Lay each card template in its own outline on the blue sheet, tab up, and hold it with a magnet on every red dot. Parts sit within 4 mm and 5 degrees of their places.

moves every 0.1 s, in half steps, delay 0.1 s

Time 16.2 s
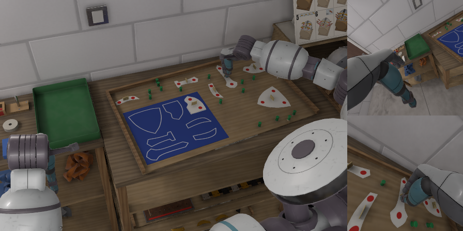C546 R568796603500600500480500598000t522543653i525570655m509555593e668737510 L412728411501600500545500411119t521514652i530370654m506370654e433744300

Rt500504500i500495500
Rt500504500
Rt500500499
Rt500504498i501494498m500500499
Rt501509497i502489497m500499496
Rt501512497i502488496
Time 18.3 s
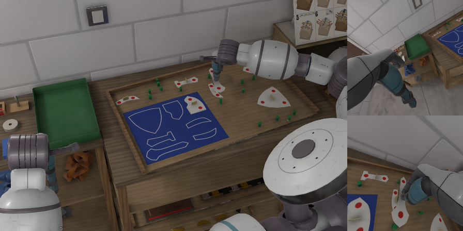C546 R552781576499600501511499599000t521547653i525564655m509555579e659727511 L412728411501600500545500411119t521514652i530370654m506370654e433744300

R446502412498540499500e422488506
R447504415500540497500
R445504413500540497500e409478501
R445506413497540498500e406452491
R445500413498540499500e403426482
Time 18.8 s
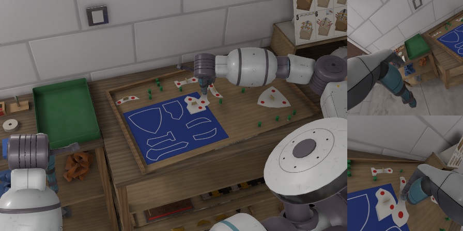C546 R538781553499600501545499590000t521547653i525564655m509555579e640724512 L413728411501600500545500411119t521514652i530370654m506370654e433744300

R445498413498540499500e401414472
R449502411498540499500e395412463
R448500413498540499500e395416456
R447500415498540499500e400440457
R447500415498540499500e408474466
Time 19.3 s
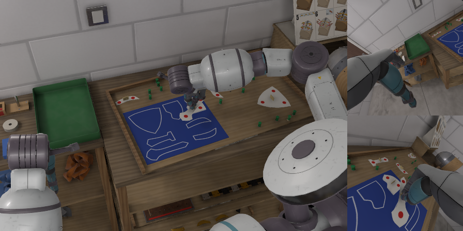C546 R524781531500600501573499569000t521547653i525564655m509555579e615703505 L413728411501600500545500411119t521514652i530370654m506370654e433744300

R447502415498540499500e415494470
R445502413497540500500e412482461
R445502413497540500500e411478455
R443502409498538499500e413472446
R443512409498536499500e411464435
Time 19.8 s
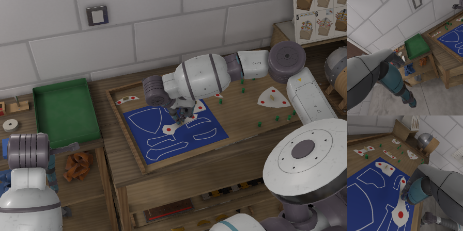C546 R511781509500600501592500539000t521547653i525564655m509555579e593697495 L413728411501600500545500411119t521514652i530370654m506370654e433744300

R449534419498526499500e407450417
R460556434499518502500e410448410
R476562462e437474437
R491552486e465500473
R498538499497500500500e484512495
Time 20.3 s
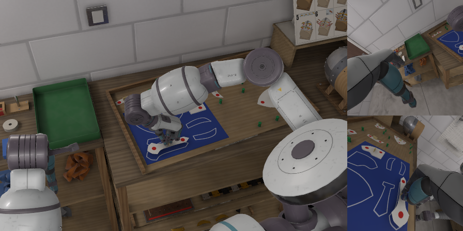C546 R499791490500600501598499519000t521547653i525564655m509555579e571687476 L412728411501600500545500411119t521514652i530370654m506370654e433744300

R502524501e493508500
hold
hold
R500504500
Rt503511496m500501500
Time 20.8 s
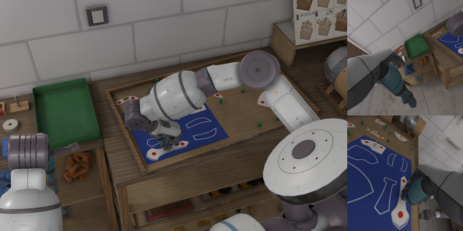C546 R499796490500600500598500519000t521547653i525564655m509555579e569688476 L413728411501600500545500411119t521514652i530370654m506370654e433744300

hold
hold
R497502498
R496502495e494494491
hold
hold
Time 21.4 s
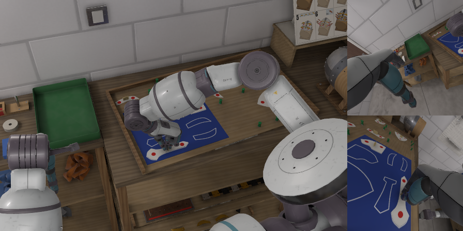C546 R499796489500600500598500519000t521547653i525564655m509556579e568688475 L413728411501600500545500411119t521514652i530370654m506370654e433744300

R500502500500502500500
hold
R500502500500500500500
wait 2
Rt501505498i501495498
Rt499500500i500499500
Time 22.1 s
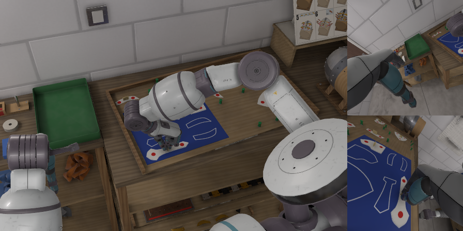C546 R499796489500600500598500518000t521547653i525564655m509556579e568688474 L413728411501600500545500411119t521514652i530370654m506370654e433744300

R500500500500498500500t500499500i500501500
Re504504505
Rt501499500i500501500
Ri500501500
R500498500500502500500t500495500i499506500m500500501
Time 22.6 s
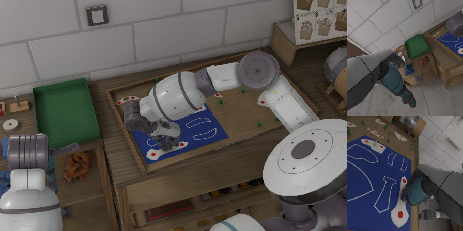C546 R499796489500600500598500519000t521545653i525566655m509556579e568688475 L412728411501600500545500411119t521514652i530370654m506370654e433744300

R500496500t500491500i498512499m500499506
R500478500t500491500i498512500m500500507
R506456505m500497507
R534446521t500499500m500498506e549474522
R565452540m500500506e577478544
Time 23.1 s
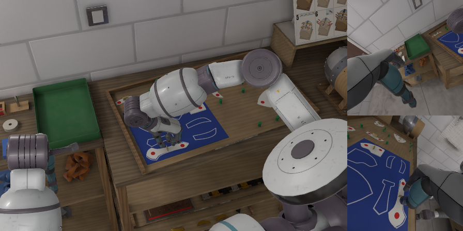C546 R499790490500600500598500518010t521535653i523578655m509554587e570686475 L412728411501600500545500411119t521514652i530370654m506370654e433744300

R588470556i500501500e593486556
R594488561m500500503e596498558
R596498563m500500502e601512562
R596500563501498498500e602512555
R597500561e606524555
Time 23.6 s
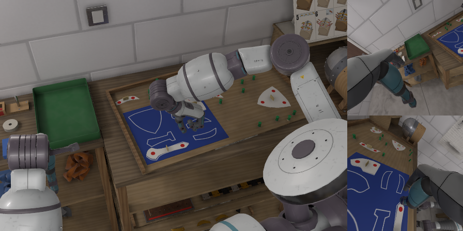C546 R523785504500600500598500519010t521536653i523579655m509554593e593684488 L412728411501600500545500411119t521514652i530370654m506370654e433745300

R597500561500498500500e603520546
R598502562
R596498563
R595500560500498497500
R595500560e585494507
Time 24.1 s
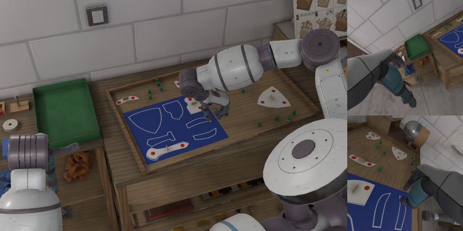C546 R548785520499600500598501520010t521536653i523579655m509554593e620687499 L413728411501600500545500411119t521514652i530370654m506370654e433745300

R597500561e585496504
R597498561e596514510
R597500561e604536516
R596500563500498500500e597530508
R596500563e596536505
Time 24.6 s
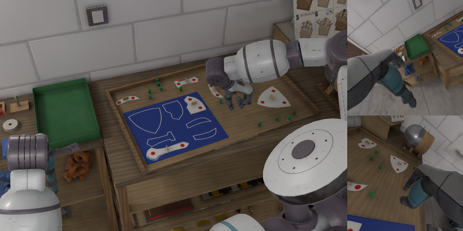C546 R574785536500600500598500521010t521536653i523579655m509554593e645690502 L412728411501600500545500411119t521514652i530370654m506370654e433745300

R595498560503498500500e596540503
R598500559e588534496
R597500561e580526490
R596500563501498498500e582540492
R592502560
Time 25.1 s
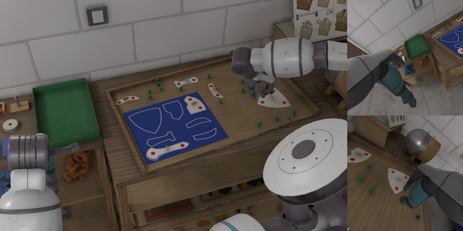C546 R599785552500600500597500522010t521536653i523579655m509554593e669698501 L413728411501600500545500411119t521514652i530370654m506370654e433745300

R585512554
R569520545e548534493
R542526527e533540500
R519526512e515532504
R500518503
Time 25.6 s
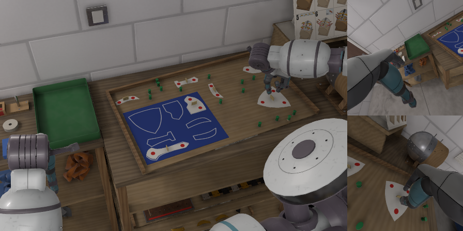C546 R617789563500600500597500523010t521536653i523579655m509554593e684709500 L413728411501600500545500411119t521514652i530370654m506370654e433745300

R497506500
hold
hold
hold
hold
hold
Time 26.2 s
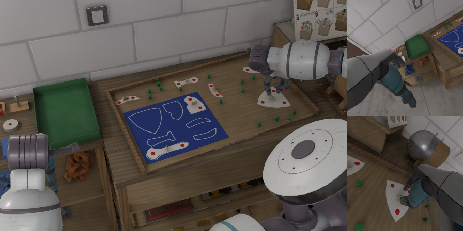C546 R617790563500600500597500523010t521536653i523579655m509554593e684711500 L413728411501600500545500411119t521514652i530370654m506370654e433744300

R501512498t500502500i500496500
R501522498t500504500i500495500
R503528500i501495500
R502526501t500503500i501494500
R500520500t500503500i501495500
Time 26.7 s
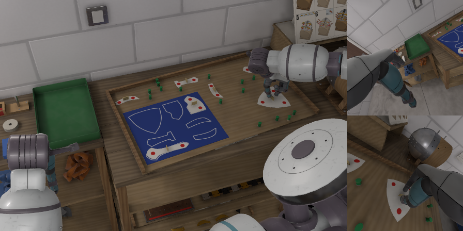C546 R617795563500600500597499523004t521540653i524574655m509554593e684712501 L412728411501600500545500411119t521514652i530370654m506370654e433744300

R500510500t500503500i501494500
Rt500503500i501494500
R500502500t500503500i501495500
Rt500504501i500496500
Rt500504500
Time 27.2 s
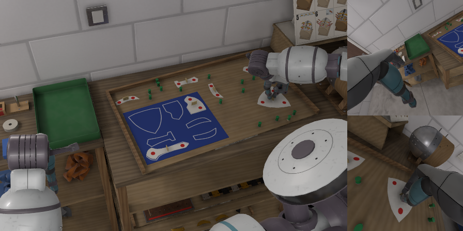C546 R617797563500600500597499523000t522544653i525566655m509554593e684714501 L412728411501600500545500411119t521514652i530370654m506370654e433744300

Rt500505500
Rt500503499i501496499
Rt500507497i501492497m500500498
Rt501511496i502488496m500499496
Rt501512496i502487496
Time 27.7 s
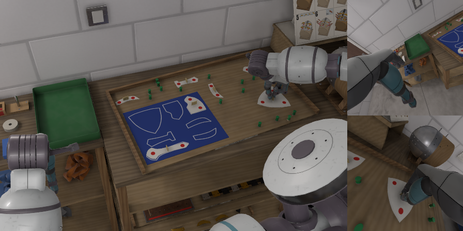C546 R617797563500600500597499523000t521546653i525564655m509554592e684714501 L412728411501600500545500411119t521514652i530370654m506370654e433744300

Rm500500496
R500496500m500500496
R500476500m500500496
R496454499m500500496e503478492
R475432493500498500500e488468496
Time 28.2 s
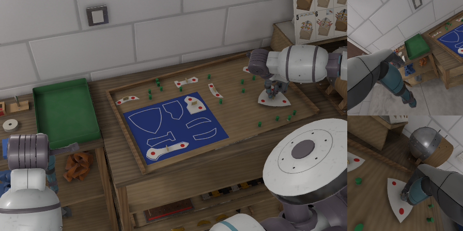C546 R617794563500600500597500523000t521546653i525563655m509554585e684713501 L412728411501600500545500411119t521514652i530370654m506370654e433744300

R448424486500496500500m500500496e469462501
R417444480500488500500e450468510
R398476475498480499500m500501497e436474514
R389496474498470499500e432482516
R389500474500464500500e434486515
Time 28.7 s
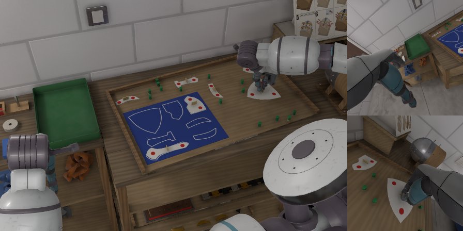C546 R598781559500600500594500534000t521546653i525563655m509555580e675705502 L412728411501600500545500411119t521514652i530370654m506370654e433744300

R392500473500462500500t502512496i502489496m500501499e435488513
R393500472500460500500e440488510
R393500472499460502500e440494510
R395502473499462502500e441494508
R394500475500462503500e438492506
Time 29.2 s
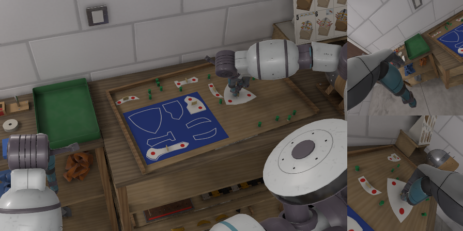C546 R570781552501600500577499564000t522547653i526563655m509556579e657702505 L412728411501600500545500411119t521514652i530370654m506370654e433744300

R394500475502460501500e439492504
R395502473500460500500e439498504
R392500473499462502500e438500503
R392500473500462503500e437498500
R394500475500460503500e438498498
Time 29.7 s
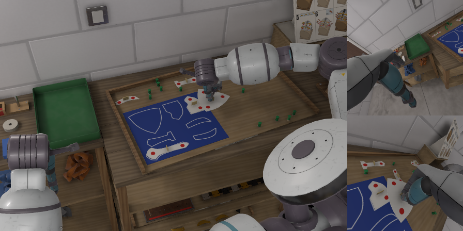C546 R542781545501600500550500586000t522547653i526563655m509556579e640701506 L412728411501600500545500411119t521514652i530370654m506370654e433744300

R394500475500460503500e437500497
R394500475500462503500e440504497
R394500475500462503500e438506496
R394500475499460502500e441510495
R394500475499460502500e442510494
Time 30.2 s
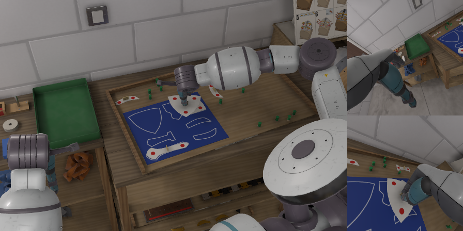C546 R514781538501600500518500598000t522547653i526563655m509556579e623701505 L412728411501600500545500411119t521514652i530370654m506370654e433744300

R394500475500462503500e440512492
R391502475500464503500e437514490
R393510476500468503500e428520488
R406534479500478503500e430530490
R426558484502486501500
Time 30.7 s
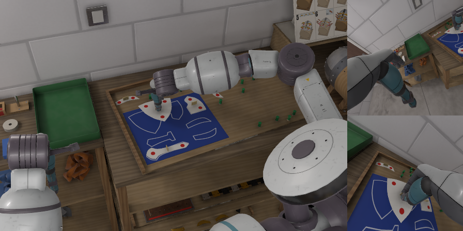C546 R486782532501600500486500599000t522547653i526563655m509556579e605704503 L413728411501600500545500411119t521514652i530370654m506370654e433744300

R459564491
R484554498500498503500
R499538502
R502524501
R502510501
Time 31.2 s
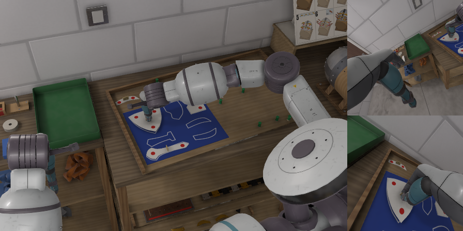C546 R478796530501600500481500598000t522547653i526563655m509556579e596713502 L413728411501600500545500411119t521514652i530370654m506370654e433744300

hold
hold
hold
hold
Rt501506498i500494498
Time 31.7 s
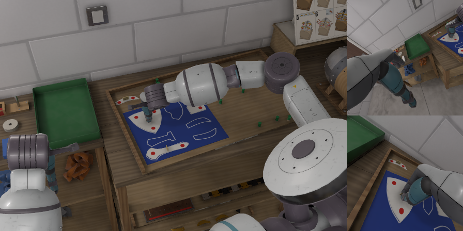C546 R478796530500600500482500598000t522547653i526563655m509556579e596714503 L412728411501600500545500411119t521514652i530370654m506370654e433744300

Rt501500500i500499500
R500500500500498500500t500499500i500501500e498496499
Re498496499
Rt500500499i500504501
Rt501500500i499507502
R500500500500502500500t500496500i499509500m500500501
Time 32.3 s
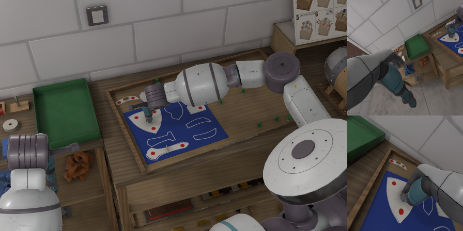C546 R478796530500600500481500598000t521543653i526563655m509556579e596713503 L412728411501600500545500411119t521514652i530370654m506370654e433744300

R500496500t501492500i498518500m500499506
R499478502t500491500i498516500m500498509
R495456506t500495500i499508500m500497507
R477442527t500499500m500498505e484480488
R456446552500498500500t500501500m500500503e463490482
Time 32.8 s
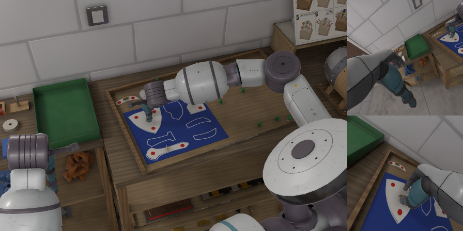C546 R478792530500600500482500598012t521535653i523581655m509553587e596712502 L412728411501600500545500411119t521514652i530370654m506370654e433744300

R437466573500496500500m500500503e441510478
R429488584500496500500t500501500m500501502
R425502589500494500500m500501502
R425502589503494502500
R435512579503496502500m499501502e412576461
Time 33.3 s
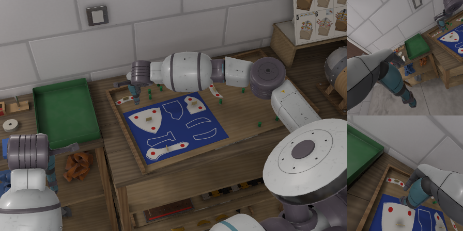C546 R463784548501600499478501598010t522536653i524580655m509553591e580717496 L412728411501600500545500411119t521514652i530370654m506370654e433744300

R446520562e420582457
R469532537e449562471
R487530518e483540490
R500516507
R502508501
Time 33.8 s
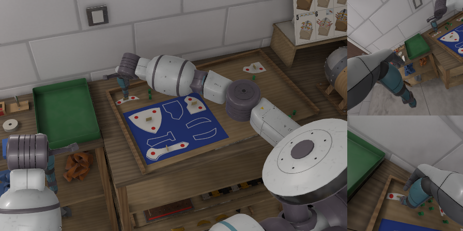C546 R452789562501600499477501597010t522537653i524580655m508554593e563733487 L412728411501600500545500411119t521514652i530370654m506370654e433744300

hold
hold
hold
hold
hold
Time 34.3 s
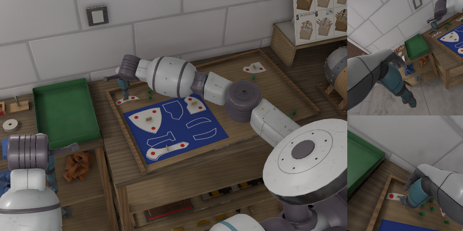C546 R452790562500600500477500597010t522537653i524580655m508554593e564734488 L412728411501600500545500411119t521514652i530370654m506370654e433744300

R502510501500498500500t500501500i500498500
R502520501t500504500i500495500
R502528501i500495500e506526505
R500526500t499504500i500494500e500524503
R500520500t500504500i501494500e502518501
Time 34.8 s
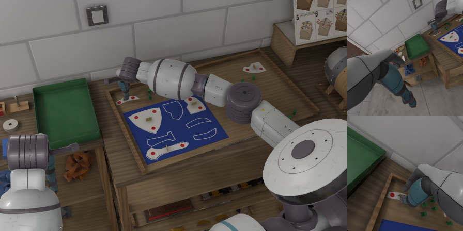C546 R452794562500600500476500597004t522540653i524575655m508554593e564736489 L412728411501600500545500411119t521514652i530370654m506370654e433744300

R500510500i501494500
Rt500504500i501494500
Rt500504500i501494500
Rt500504500
Rt500504500
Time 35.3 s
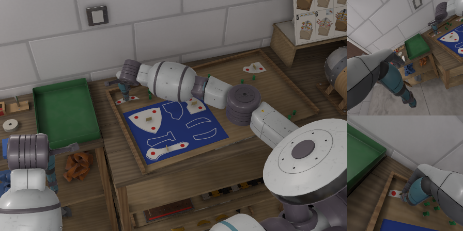C546 R452796562500600500476500597000t522545653i525567656m508554593e565739489 L412728411501600500545500411119t521514652i530370654m506370654e433744300

Rt499500500i500497499
Rt500504499i500493498m500500498
Rt501508497i502489496m501499496
Rt502512496i502488496
Rm500500496
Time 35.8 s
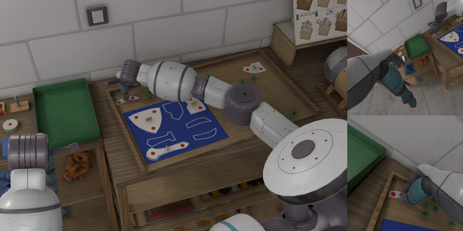C546 R452796562500600500476500597000t521546653i525564655m509554590e565739489 L412728411501600500545500411119t521514652i530370654m506370654e433744300

Rm500500496
R500498500m500500496
R500480500m500500496
R504456498
R526434489m500500496
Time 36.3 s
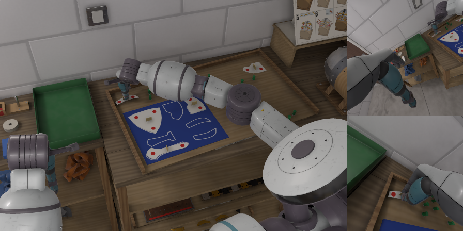C546 R452794562500600500476500597000t521547653i525563655m509554584e565738489 L412728411501600500545500411119t521514652i530370654m506370654e433744300

R551428479
R580446470t502512496m500500497e607452564
R597476461498502499500m500501498
R607496455
R605500454497502500500m500502498
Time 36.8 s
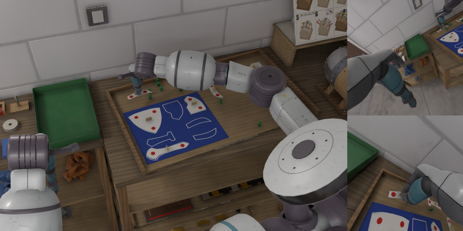C546 R469781555500600501477499597000t521547653i525564655m509555580e585728501 L413728411501600500545500411119t521514652i530370654m506370654e433745300

R605500454e614488539
R605502454497502498500e607484528
R606502453497504498500e601486522
R607500455e602488517
R607502455497502498500
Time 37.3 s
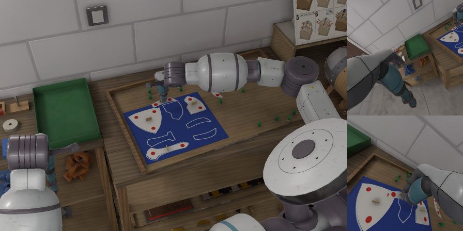C546 R496781543499600502479498598000t521547653i525564655m509556578e615725511 L412728411501600500545500411119t521514652i530370654m506370654e433745300

R607502455497502498500
R605504454497504498500e595498504
R602512455e593498500
R587534461e578512499
R569558472e563526500
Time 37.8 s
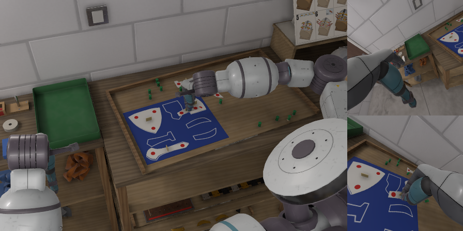C546 R523783531499600501481499598000t521547653i525564655m509556578e642724512 L413728411501600500545500411119t521514652i530370654m506370654e433744300

R539564485e534528501
R515554494e509522502
R501536498
R501524498
R500510500
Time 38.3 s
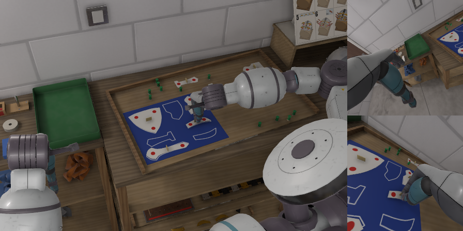C546 R530795528500600500481500598000t521547653i525564655m509556578e650730513 L412728411501600500545500411119t521514652i530370654m506370654e433745300

hold
hold
hold
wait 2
R500500500
hold
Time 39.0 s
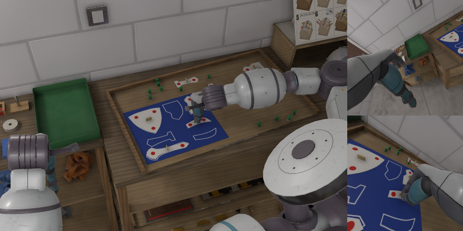C546 R530796528500600500481500598000t521547653i525563655m509556578e650731513 L413728411501600500545500411119t521514652i530370654m506370654e433744300

hold
hold
R502502501t501507498i501494498
R502504501t500501500i500499500
R502504501t500499500i500501500
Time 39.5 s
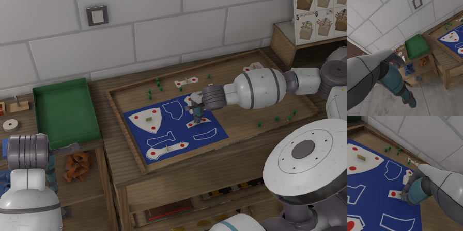C546 R530796528500600500481500598000t521547653i525564655m509556578e650731513 L412728411501600500545500411119t521514652i530370654m506370654e433744300

hold
Rt500499500
Ri500501501
R500498500t500496499i499504500
R500494500t501491500i499510500m500499506
